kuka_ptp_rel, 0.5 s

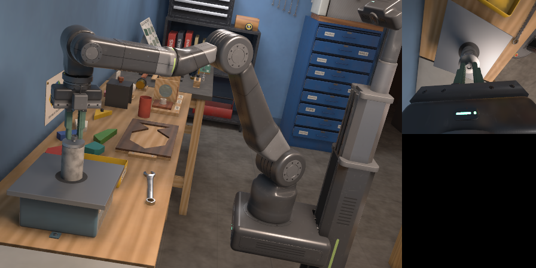R joints -35 45 39 0 96 -88, 618 308 227, 0 0 -100, -84 -55 0, 16. Torso joints 348. Base. Camera 268 1303 648, 4 -94 -34, -98 -10 16

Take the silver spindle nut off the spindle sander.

PTP_REL {A1 -0.08, A2 -0.09, A3 0.15, A4 -0.15, A5 -0.15, A6 -57.68}
GRIP(7.0)
